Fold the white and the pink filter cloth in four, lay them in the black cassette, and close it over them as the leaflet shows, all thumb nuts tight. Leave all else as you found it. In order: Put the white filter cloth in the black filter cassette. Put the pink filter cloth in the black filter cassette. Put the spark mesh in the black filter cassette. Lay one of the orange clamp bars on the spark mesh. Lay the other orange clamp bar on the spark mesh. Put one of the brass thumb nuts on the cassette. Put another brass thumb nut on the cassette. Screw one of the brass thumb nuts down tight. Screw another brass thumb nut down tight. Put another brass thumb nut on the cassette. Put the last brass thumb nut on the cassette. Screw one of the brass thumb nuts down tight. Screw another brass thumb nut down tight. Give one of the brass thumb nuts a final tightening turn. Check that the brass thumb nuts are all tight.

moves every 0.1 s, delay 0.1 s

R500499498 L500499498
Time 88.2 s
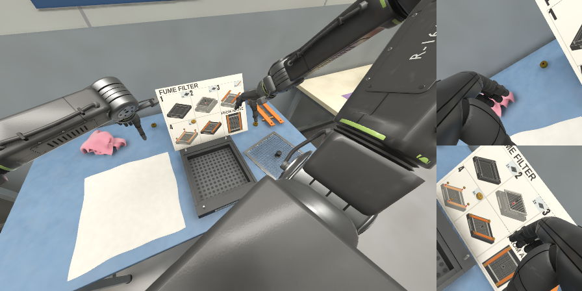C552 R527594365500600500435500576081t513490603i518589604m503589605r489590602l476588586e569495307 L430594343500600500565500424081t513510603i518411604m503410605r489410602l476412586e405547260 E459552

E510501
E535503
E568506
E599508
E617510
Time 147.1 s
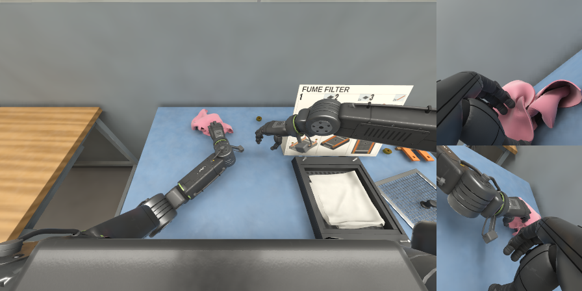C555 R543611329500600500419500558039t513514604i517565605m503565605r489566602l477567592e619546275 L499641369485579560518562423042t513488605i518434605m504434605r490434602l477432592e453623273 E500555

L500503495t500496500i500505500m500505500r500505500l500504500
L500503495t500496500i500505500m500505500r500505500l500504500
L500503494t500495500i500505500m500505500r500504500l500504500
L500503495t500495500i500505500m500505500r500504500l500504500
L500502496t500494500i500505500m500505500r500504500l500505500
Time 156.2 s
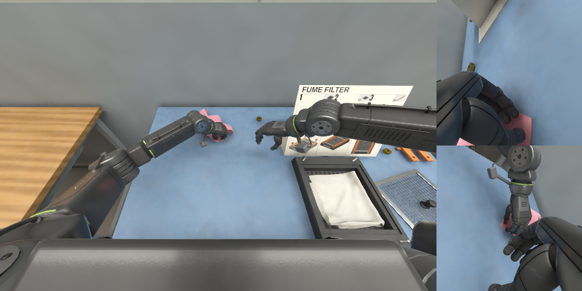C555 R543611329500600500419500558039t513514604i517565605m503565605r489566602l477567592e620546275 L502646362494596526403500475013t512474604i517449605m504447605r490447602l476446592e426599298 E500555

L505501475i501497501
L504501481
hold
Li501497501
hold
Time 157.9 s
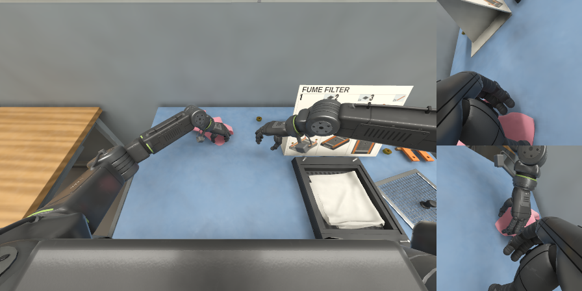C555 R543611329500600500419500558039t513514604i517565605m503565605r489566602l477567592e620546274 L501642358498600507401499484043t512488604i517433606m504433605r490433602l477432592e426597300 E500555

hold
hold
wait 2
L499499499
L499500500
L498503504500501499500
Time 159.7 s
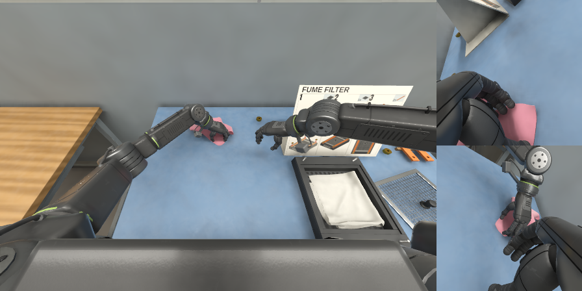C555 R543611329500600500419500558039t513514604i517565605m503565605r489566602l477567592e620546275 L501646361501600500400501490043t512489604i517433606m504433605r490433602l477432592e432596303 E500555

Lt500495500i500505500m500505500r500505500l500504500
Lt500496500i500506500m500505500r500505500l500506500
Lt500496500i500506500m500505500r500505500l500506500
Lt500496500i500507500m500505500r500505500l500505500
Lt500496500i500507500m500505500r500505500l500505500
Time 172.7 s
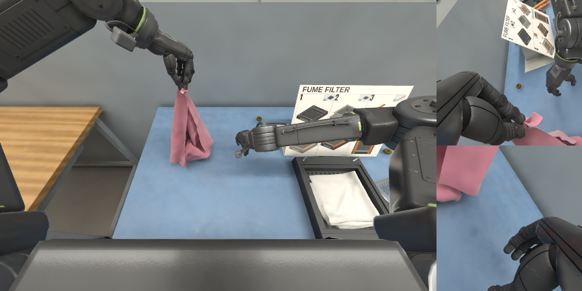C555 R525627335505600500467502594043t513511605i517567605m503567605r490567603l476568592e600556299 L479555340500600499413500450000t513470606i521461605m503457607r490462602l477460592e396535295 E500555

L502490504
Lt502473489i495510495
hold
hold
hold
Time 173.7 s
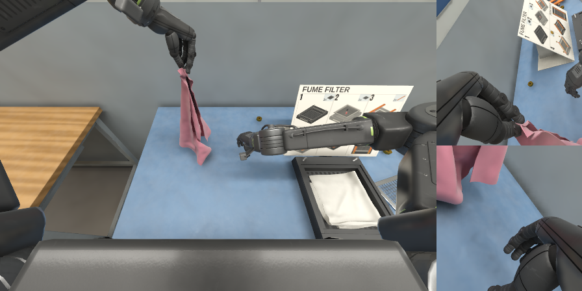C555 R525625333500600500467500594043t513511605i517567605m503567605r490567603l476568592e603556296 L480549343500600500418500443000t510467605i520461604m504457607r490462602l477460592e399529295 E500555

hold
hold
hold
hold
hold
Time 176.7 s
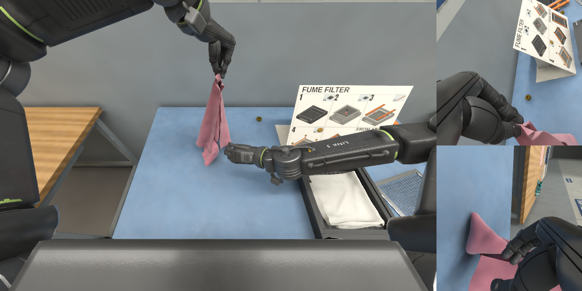C555 R516617326490565576401500487026t512520604i517558605m503559605r490559603l477561592e609554290 L501553343500600500418500443000t509467605i519461605m504458607r490462602l477460592e414526304 E500555

hold
hold
hold
L498499499
hold
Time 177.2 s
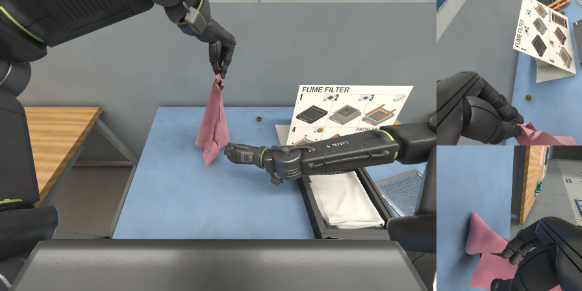C555 R516617326490565576401500487026t512520604i517558605m503559605r490559603l477561592e609554290 L501553343500600500418500443000t509467605i519461605m504458607r490462602l477460592e414526304 E500555

L498499498
hold
hold
hold
hold
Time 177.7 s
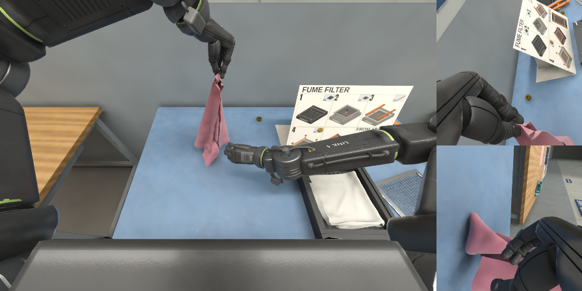C555 R516617326490565576401500487026t512520604i517558605m503559605r490559603l477561592e609554290 L501553343500600500418500443000t509467605i519461605m504458607r490462602l477460592e413526303 E500555

hold
hold
hold
hold
R489507504503506500500t500498500i500502500m500501500r500501500l500501500e485511515
R478515508505513500500i500503500m500502500r500503500l500503499e469524529
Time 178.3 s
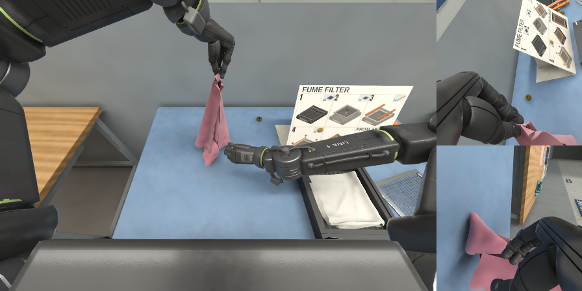C555 R516617326490565576401500487026t512520604i517558605m503559605r490559603l477561592e609554290 L501553342500600500418500443000t509467605i519461605m504458607r490462602l477460592e413526303 E500555

R468521511507519500500t500498500
R464522512507521500500
R469519513506518501500
R477515514505513501500
R487510516
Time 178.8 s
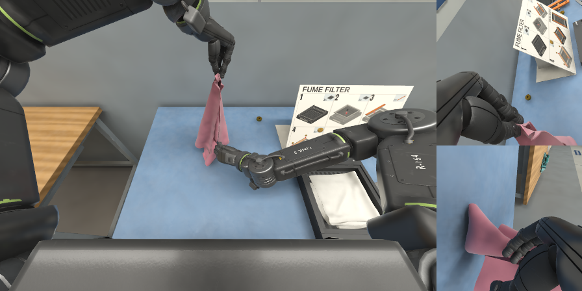C555 R507624331507559580400501508031t512518604i517561605m503561605r490562603l477564591e595566302 L501552342500600500418500443000t509467605i519461605m504458607r490462602l477460592e414526303 E500555

R494507518
R497506520
R499505520
R499505521e495495504
R499504519e495495504
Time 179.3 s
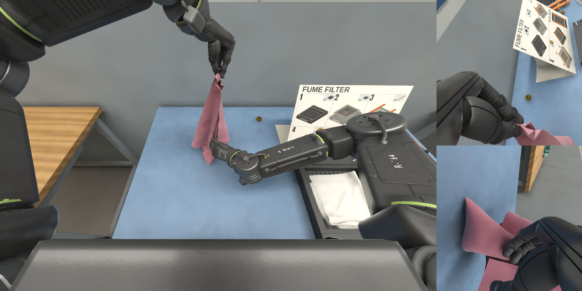C555 R504628338512557581401500515031t512518604i517561605m503561605r490562603l477564591e589570304 L501552342500600500418500443000t509467605i519461605m504458607r490462602l477460592e413526303 E500555

R499503514e496497503
hold
hold
hold
hold
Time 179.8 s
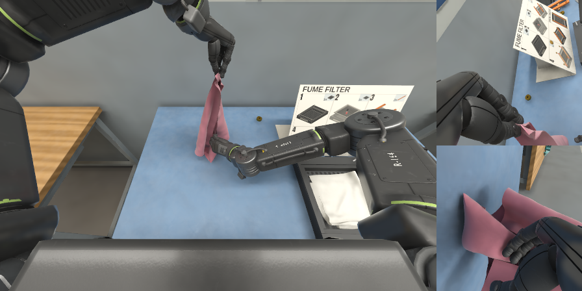C555 R503629344512557581401500515031t512518604i517561605m503561605r490562603l477564591e588569305 L501552342500600500418500443000t509467605i519461605m504458607r490462602l477460592e414526303 E500555

hold
hold
hold
hold
hold
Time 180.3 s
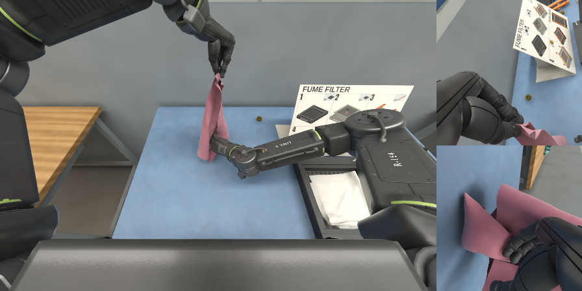C555 R503629344512557581401500515031t512518604i517561605m503561605r490562603l477564591e588569305 L501552342500600500418500443000t509467605i519461605m504458607r490462602l477460592e414526303 E500555

hold
hold
hold
hold
R498499497t500499500i500501500m500501500 L507499499e506496502
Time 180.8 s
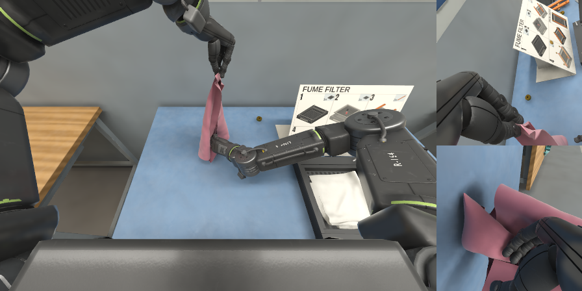C555 R503629344512557581401500515031t512518604i517561605m503561605r490562603l477564591e588569305 L501552342500600500418500443000t509467605i519461605m504458607r490462602l477460592e414526303 E500555

R495499495t500493500i500506500m500507500r500506500l500504500 L514499499e512494504
R492499494 L520499498
R492500494l500504500 L522499496
R494500498i500502500l500503500 L519500490
R496500502 L514500485
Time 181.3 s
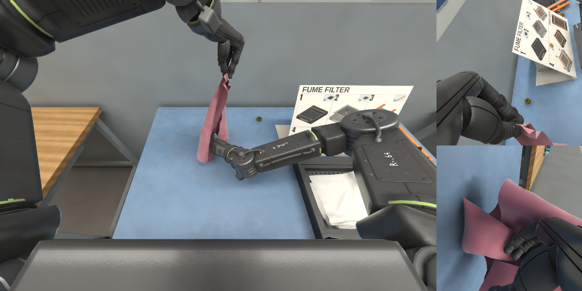C555 R501629342512557581401500515043t512511604i517567605m503568605r490568603l477568591e586569306 L507552342500600500418500443000t509467605i519461605m504458607r490462602l477460592e418524305 E500555

R498499505 L511500479
R499499506 L508499478
R499499505 L505499483
L503499489
hold
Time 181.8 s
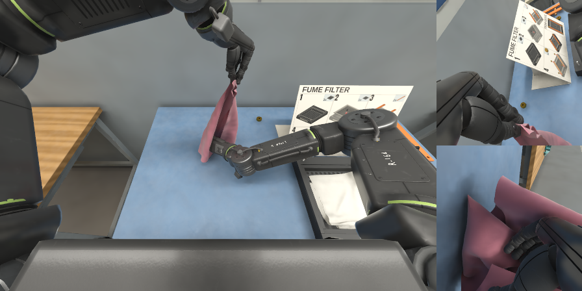C555 R501629345512557581401500515044t512511604i517567605m503568605r490568603l477570591e585569307 L511553335500600500418500443000t509467605i519461605m504458607r490462602l477460592e420523305 E500555

hold
hold
hold
hold
hold
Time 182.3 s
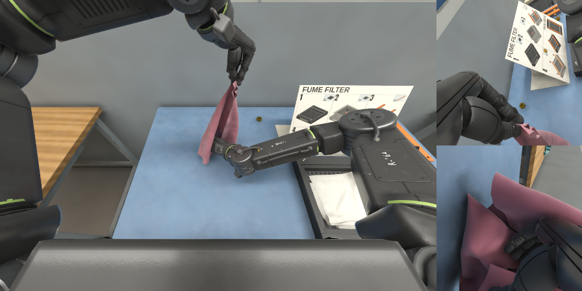C555 R500629345512557581401500515044t512511604i517567605m503568605r490568603l477570591e585569307 L511553335500600500418500443000t509467605i519461605m504458607r490462602l477460592e420523305 E500555

hold
hold
hold
hold
hold
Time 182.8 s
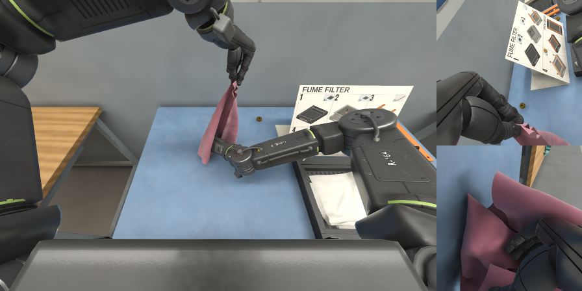C555 R500629345512557581401500515044t512511604i517567605m503568605r490568603l477570591e585569307 L511553335500600500418500443000t509467605i519461605m504458607r490462602l477460592e420523305 E500555

hold
hold
hold
hold
hold
hold
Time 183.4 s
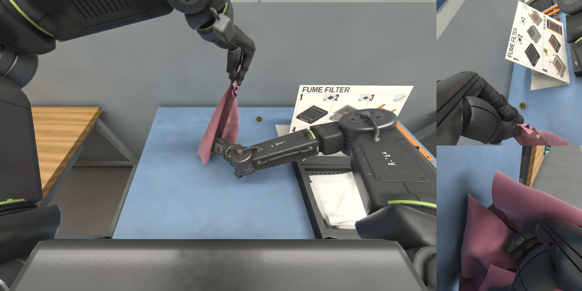C555 R500629345512557581401500515044t512511604i517567605m503568605r490568603l477570591e585569307 L511553335500600500418500443000t509467605i519461605m504458607r490462602l477460592e420523305 E500555

hold
hold
hold
hold
R501499499t500505500i500496500m500496500r500496500l500495500
R503499499t500506500i500495500r500495500l500494500
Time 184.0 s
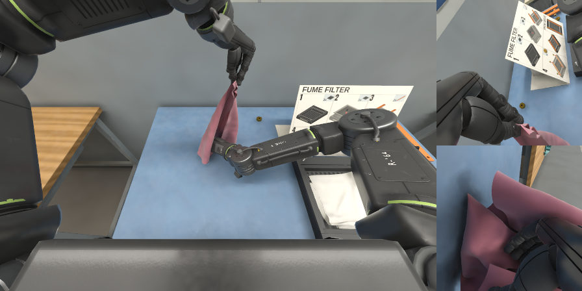C555 R501629345512557581401500515043t512512604i517567605m503567605r490567603l477569591e585569307 L511553335500600500418500443000t509467605i519461605m504458607r490462602l477460592e420523305 E500555

R504499499i500495500m500495500r500495499l500494500
R504500499t500505500i500495500m500495500r500494499l500494500
R504500499t500504500i500495500r500495500l500494500
R504500499t500504500i500494500m500496500r500495500l500494500
R504499499t500504500i500494500m500496500r500496500l500495500
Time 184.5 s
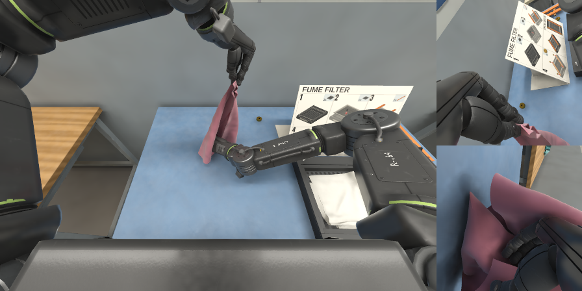C555 R502629345512557581401500515027t512519605i517558605m503560605r490559602l477559591e587569306 L511553335500600500418500443000t509467605i519461605m504458607r490462602l477460592e420523305 E500555

R504499499t500504500i500494500m500496500r500495500l500495500
Rt500505500i500494500m500496500r500495500l500496500
Rt500505500i500494500m500496500r500495500l500496500
Rt500505500i500494500m500496500r500495500l500496500
Rt500505500i500494500m500496500r500495500l500496500
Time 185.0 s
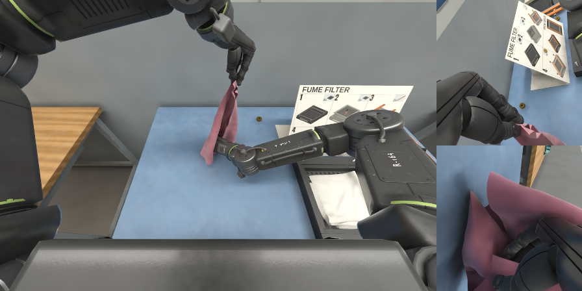C555 R503629345512557581401500515015t512525605i517550606m503554605r490552602l477553591e588569305 L511553335500600500418500443000t509467605i519461605m504458607r490462602l477460592e420523305 E500555

Rt500505500i500494500m500496500r500495500l500496500
Rt500505500i500494499m500496500r500495500l500496500
Rt500505500i500493499m500496501r500495500l500496500
Rt500505500i500494498m500495500r500495500l500496500
Rt500506500m500495500r500495500l500495500
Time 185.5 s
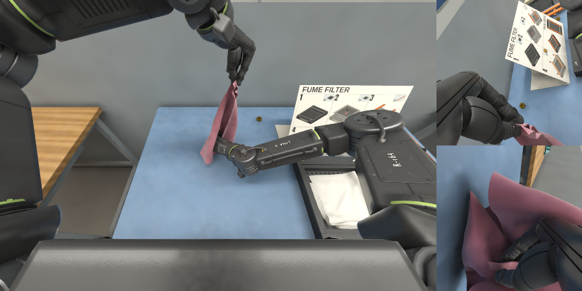C555 R503629345512557581401500515002t512531605i518543606m503549606r490545602l477546591e588569305 L511553335500600500418500443000t509467605i519461605m504458607r490462602l477460592e420523305 E500555

R501499498t500508500m500494500r500495500l500495500
R502498497t501509499m500495500r500496500l500495500
R504497496t501507499m500494500
R508494494t502511497i499498499m500498499
R513491491t502519494i499493497m500496497
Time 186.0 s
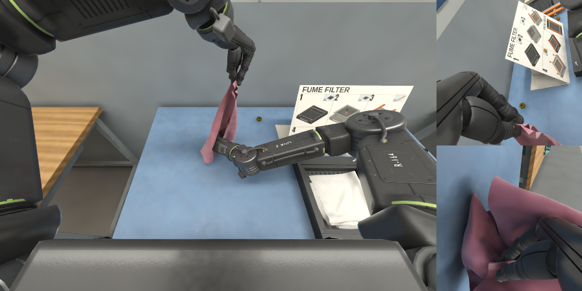C555 R504629344512557581401500515000t511533606i518543606m503542607r490539602l476540592e589569305 L511553335500600500418500443000t509467605i519461605m504458607r490462602l477460592e420523305 E500555

R519485488t503526490i499489496m501495496
R523481485t504527489i499487495m501493496
R526477484e526482485
R526477484e525481484
R519483488i494489495
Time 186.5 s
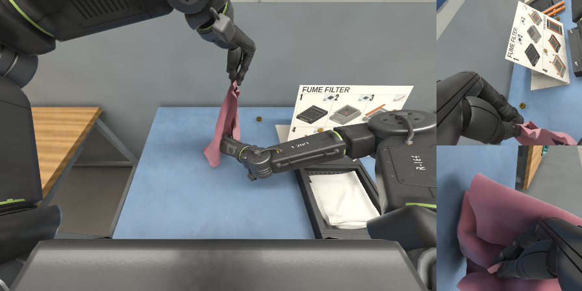C555 R513622339512557581401499514000t512537605i523542605m504544606r490538602l477539592e598563300 L511552335500600500418500443000t509467605i519461605m504458607r490462602l477460592e419523305 E500555

R511490492
hold
hold
R500499499
hold
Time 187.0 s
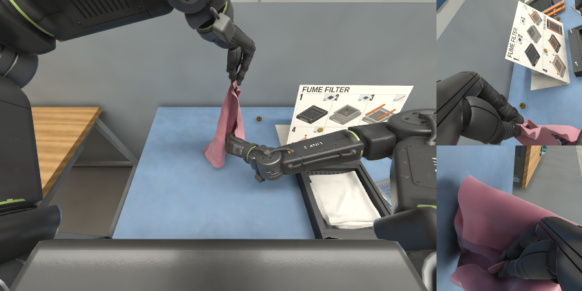C555 R516619337512557581401499515000t511538605i518544606m503544606r490538602l477539592e601561298 L511552335500600500418500443000t509467605i519461605m504458607r490462602l477460592e420523305 E500555

hold
hold
hold
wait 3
R507484501 L485499502
R514468503 L471499505
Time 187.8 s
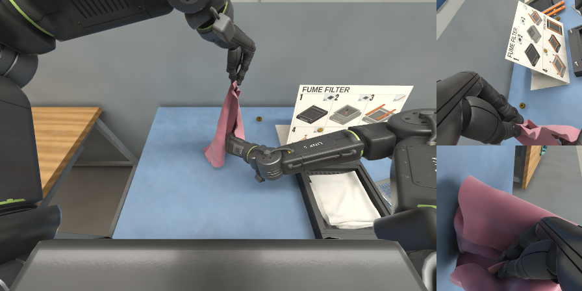C555 R516619337512557581401500515000t511538605i518544606m503544606r490538602l477539592e602561297 L511552335500600500418500443000t509467605i519461605m504458607r490462602l477460592e419523304 E500555

R520455504 L459499507e468509488
R522450505 L454499508e466510486
R523449505 L452499508e467510485
R523449505 L453499509
R522448506498500500500 L455499509
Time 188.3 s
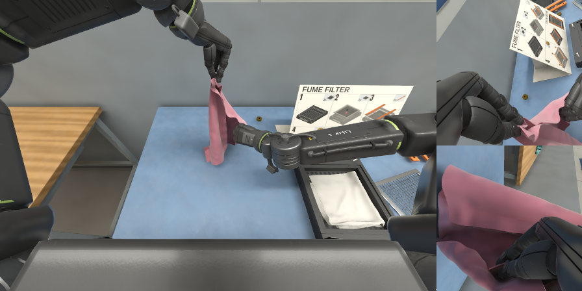C555 R523604339512557581401500515000t511538605i518544606m503544606r490538602l477539592e609550290 L497552338501600500418501443000t509467605i519461605m504458607r490462602l477460592e409526301 E500555

R521448506494500500500 L457499509500501500500
R518446507487498500500 L461499508500502500500
R515444508480497501500e499445474 L465499508
R511443509476496502500e494447479 L469499507500503501500
R509442510474496503500e492462487 L472499508500503501500
